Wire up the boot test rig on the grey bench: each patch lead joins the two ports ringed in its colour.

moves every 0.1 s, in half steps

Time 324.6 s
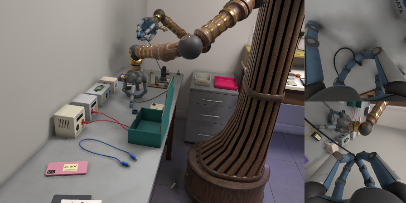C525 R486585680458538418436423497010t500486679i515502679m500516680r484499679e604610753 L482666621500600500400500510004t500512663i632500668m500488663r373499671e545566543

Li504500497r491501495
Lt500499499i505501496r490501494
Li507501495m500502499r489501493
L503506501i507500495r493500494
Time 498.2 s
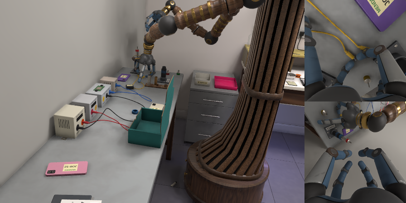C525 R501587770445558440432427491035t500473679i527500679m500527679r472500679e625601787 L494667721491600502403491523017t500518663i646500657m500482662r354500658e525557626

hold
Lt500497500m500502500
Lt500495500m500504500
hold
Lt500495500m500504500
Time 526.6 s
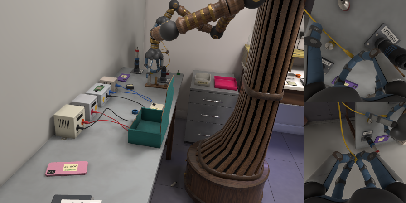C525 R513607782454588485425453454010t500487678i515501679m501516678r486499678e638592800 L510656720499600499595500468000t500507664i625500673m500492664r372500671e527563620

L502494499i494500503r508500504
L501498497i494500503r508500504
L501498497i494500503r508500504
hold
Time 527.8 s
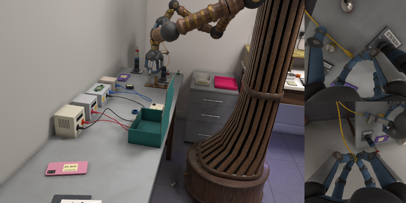C525 R513607782454588485425453454010t500487678i515501679m501516678r486499678e638592800 L511660722500600499596499471000t500507664i616500677m500493664r384500677e528565622

L510530513503494501500
L507524506
L504516500
L504512498t500492494m500512491
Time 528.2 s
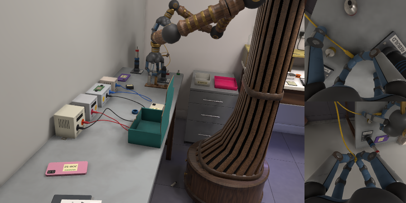C525 R513606782454588485425453453010t500487678i515501679m501516678r486499678e638592800 L512664724500600500596500473000t500507664i616500677m500492664r383500677e530568624

L504514498t500491493m500513489
Lt500490491m500515487
Lt500489490m500517485
Lt500487489m500519483
Lt500486488m500521482
Lt500489489i504500498m500517484r499500499
Lt500499494i512500494m500506491r489500494
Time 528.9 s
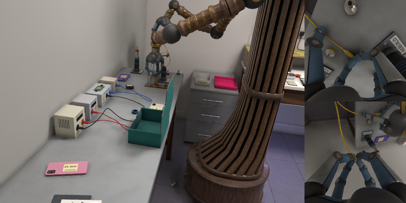C525 R513607782454588485425453454010t500487678i515501679m501516678r486499678e638592800 L512664724500600501596500473000t500507664i616500677m500492664r382500676e530568624

Lt500509498i524500486m500493497r483500491
Lt500511500i521500488m500489500r483500490
Lt500512502i517500488m500487502r482500489
Lt500505501i508500493m500493502r483500487
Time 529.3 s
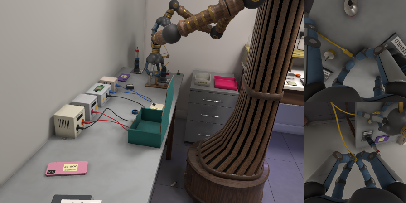C525 R512607783454588485425453454010t500487678i515501679m501516678r486499678e638592801 L512666724500600499596500473017t500519663i639500664m500482662r366500667e531568626

hold
Lt500499500i508500493r493500494
Li509500492r496500496
Li508500493
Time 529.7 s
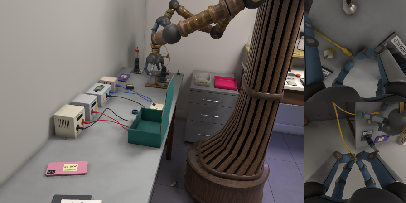C525 R512607782454588485425453454010t500487678i515501679m501516678r486499678e638592800 L512666724500600500596500473017t500518663i645500659m500481662r356500659e531569624

Li503500498
hold
L501500497
L501502497
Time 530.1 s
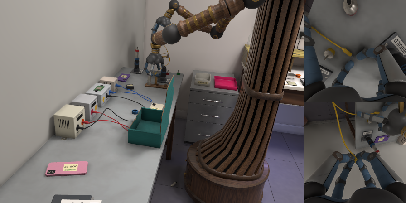C525 R513607782454588485425453454010t500487678i515501679m501516678r486499678e638592800 L512666724500600500596500473017t500518663i646500657m500481662r354500657e531569624

L501504497
L501504497
hold
Ri471497480m500471481r528503481
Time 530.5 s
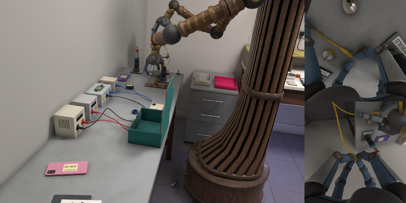C525 R513607782454588485425453454010t500487678i515501679m501516678r486499678e638592800 L512667724500600500596500473017t500518663i646500657m500481662r354500657e531569625

hold
hold
hold
L503498501
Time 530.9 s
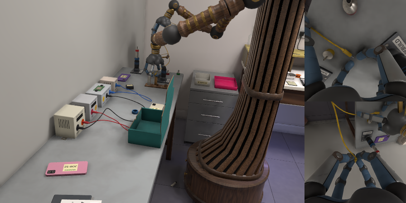C525 R513607782454588485425453454010t500487678i515501679m501516678r486499678e638592800 L512667724500600500596500473017t500518663i646500657m500481662r354500657e531569625

L503498503e499492513
L505500507
L505498507
L507498506
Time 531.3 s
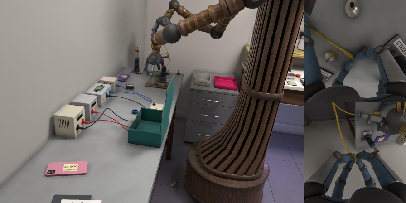C525 R513607782454588485425453454010t500487678i515501679m501516678r486499678e638592800 L513667726500600500596500473017t500518663i646500657m500481662r354500657e531568626

L504498505
hold
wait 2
Lt500495500m500504500
hold
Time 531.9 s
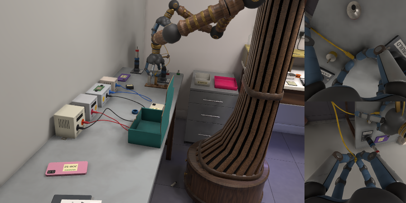C525 R512607782454588485425453454010t500487678i515501679m501516678r486499678e638592800 L513667726500600500596500473016t500517663i646500657m500482662r354500657e531568627

Lt500495500m500504500
Ri471498481r528502481 Lt500495500m500505500
Lt500495500
Lt500495500m500505500
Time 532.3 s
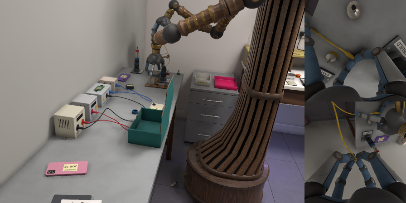C525 R513607782454588485425453454009t500487678i515501679m501516678r486499678e638592800 L513667726500600500596500473003t500510663i646500657m500487663r354500657e531568627

Lt500496500m500505500
Lm500505500
Lt500500499m500501500
Lt500498498i498500502m500503497r502500502
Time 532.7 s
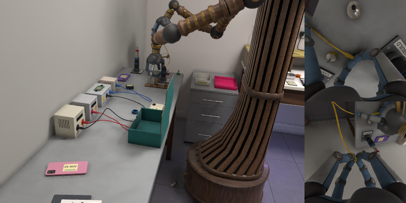C525 R513607782454588485425453454009t500487678i515501679m501516678r486499678e638592800 L513667726500600500596500473000t500507663i646500657m500491663r354500657e531568627

Lt500498497i494500506m500503496r506500505
Lt500497498i492500506m500504497r508500506
Lt500496498i492500506m500505497r508500506
Lt500496498i492500506m500506496r508500506
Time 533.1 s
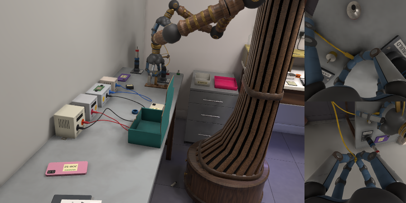C525 R513607782454588485425453454009t500487678i515501679m501516678r486499678e638592800 L513667726500600500596500473000t500507662i638500664m500491662r361500663e531568627

Lt500496497i492500506m500507495r508500506
Lt500495496i492500505m500508494r508500506
Li492500505r508500505
Li492500505r508500505
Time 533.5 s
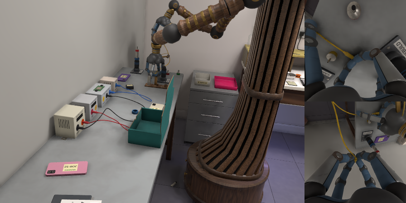C525 R513607782454588485425453454009t500487678i515501679m501516678r486499678e638592800 L513667726500600500596500473000t500506662i635500666m500491662r363500665e531568627

hold
L501498497i492500505r508500505
L501490497
L501468497i492500505r508500505
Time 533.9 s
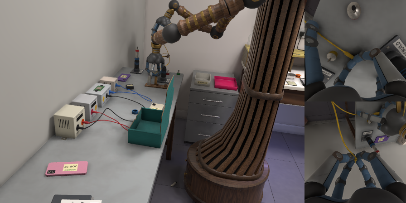C525 R513607782454588485425453454009t500487678i515501679m501516678r486499678e638592800 L513666726500600500596500473000t500506662i630500669m500491662r368500668e531568627

L499442498i492500505r508500505
L497434499i491500505r508500504e482470499
L497446499i491500504r507500504
L497466499i493500504r506500504
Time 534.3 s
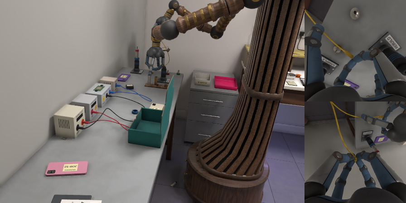C525 R513607782454588485425453454009t500487678i515501679m501516678r486499678e638592800 L512654726500600500596501473000t500506662i620500675m500491662r377500673e528563625

L501486497
Li497500501r506500503
L501498497
hold
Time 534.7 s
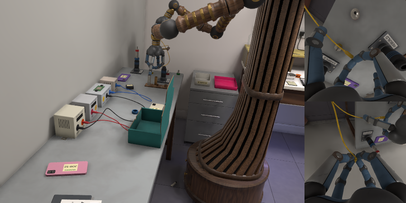C525 R512607782454588485425453454009t500487678i515501679m501516678r486499678e638592800 L512652726500600500596500473000t500506662i615500677m500491662r383500677e527562625

R502494495 L501486497500502500500t500492494i504500499m500513490r498500499
R501490493 L498470496501504502500t500489490m500518485
R501482491 L495448493503506503500t500488490i501500500m500518484r499500500
R499476487 L492426490505508502500e481468480
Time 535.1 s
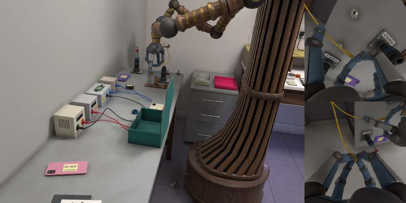C525 R512605781454588485425453454009t500487678i515501679m501516678r486499678e637591801 L511646726499600501596502470000t500506662i619500676m499491662r382500676e526560623

R500474485 L491416489508512503500r502500501e478460472
R500474485 L488418488509516505500i499500500e481464469
R498472486 L489424485509522505500e484468466
R498472486i471499481m499471481 L490428482511526506500e486472456
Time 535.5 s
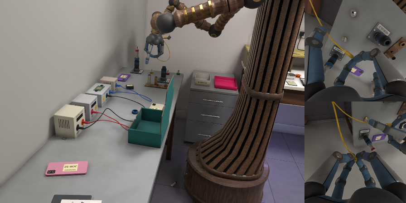C525 R512599779454588485425453454009t500487678i515501679m501516678r486499678e634589803 L508628724496600508591507459000t500506662i616500677m499491663r384500677e521552614

R498474486 L487432479516530508500e489480442
R499476483 L487438475520536511500e491482432
R499476483 L487442473521538513500
R499478481 L487444473521540513500
